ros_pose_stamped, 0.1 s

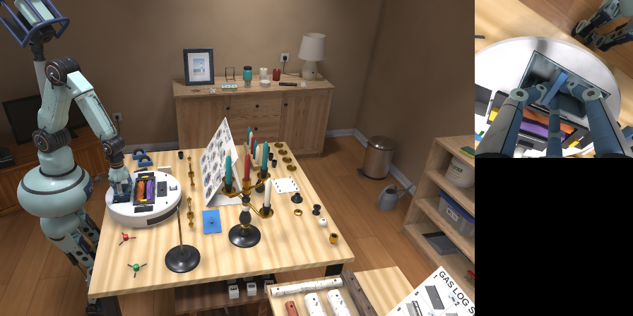R 294 -215 88, -1 -2 -100, 1 100 -2, 16, tips 0 -13 148, 14 10 148, -14 10 148. Base. Camera 557 -1543 1080, 17 83 -53, 98 -19 2
pose: {position: {x: 0.2943, y: -0.2147, z: 0.0880}, orientation: {x: -0.005, y: -1.000, z: 0.010, w: 0.003}}
gripper: {position: 0.0157}
thumb: {thumb_x: 0.0000, thumb_y: -0.0132, thumb_z: 0.1484}
index: {index_x: 0.0142, index_y: 0.0099, index_z: 0.1476}
middle: {middle_x: -0.0140, middle_y: 0.0098, middle_z: 0.1476}
base: {forward: 0.0000, left: 0.0000, turn_left: 0.000}

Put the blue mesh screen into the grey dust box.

pose: {position: {x: 0.2942, y: -0.2147, z: 0.0885}, orientation: {x: -0.005, y: -1.000, z: 0.010, w: 0.003}}
gripper: {position: 0.0123}
thumb: {thumb_x: 0.0000, thumb_y: -0.0192, thumb_z: 0.1474}
index: {index_x: 0.0192, index_y: 0.0129, index_z: 0.1476}
middle: {middle_x: -0.0190, middle_y: 0.0128, middle_z: 0.1476}
base: {forward: 0.0001, left: -0.0001, turn_left: 0.000}
